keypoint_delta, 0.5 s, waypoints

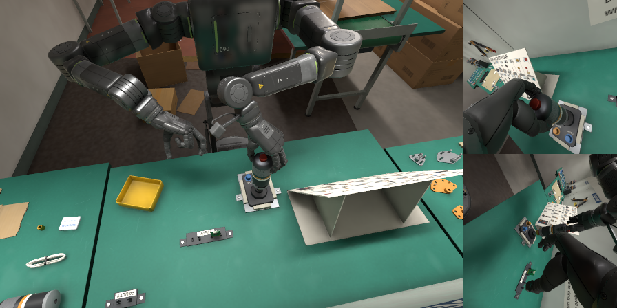R -153 534 399, 8 89 -46, 99 0 17, 79, tips 15 0 125, 24 94 125, 6 94 125, -10 40 66, -21 39 59. L 79 526 354, 0 100 1, -84 0 54, 50, tips 18 -13 125, 24 -79 126, 6 -77 125, -10 -43 56, -22 -42 51. Base. Camera 734, -2 81 59, 100 2 0

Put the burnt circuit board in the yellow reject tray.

R500500500495499500504499501i500500500m500501500r500500500l500500500 L500492500512501493487501509t501467492i498518497m499516496r500501500l500500500 B500500500
